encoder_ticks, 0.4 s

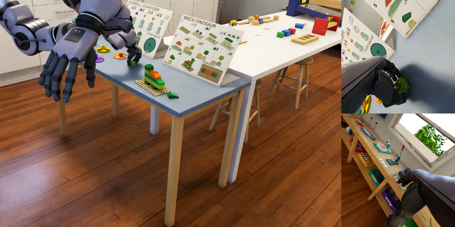R joints 40 -4 75 -51 -107 67, 574 -364 346, -3 -14 -99, 9 -99 14, 96, tips 15 -12 123, 26 105 124, 5 106 125, -16 106 122, -40 102 103. L joints -32 35 87 -5 -74 93, 140 604 20, -34 4 -94, -12 -99 0, 40, tips 15 -19 124, 23 -74 125, 5 -74 125, -11 -40 66, -27 -38 59. Torso joints 621. Base. Camera 1041 -899 677, -34 80 -49, 90 42 6
2503,2003,2905,1470,830,2813,96,15,-12,123,26,105,124,5,106,125,-16,106,122,-40,102,103,1682,2449,3043,1987,1209,3106,40,15,-19,124,23,-74,125,5,-74,125,-11,-40,66,-27,-38,59,621,0,0,2048

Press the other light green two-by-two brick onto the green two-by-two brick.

2503,2003,2905,1470,830,2813,96,15,-12,123,26,105,124,5,106,125,-16,106,122,-40,102,103,1686,2445,3035,1983,1215,3105,28,15,-25,124,23,-67,125,5,-65,125,-12,-40,66,-27,-38,58,621,0,0,2048
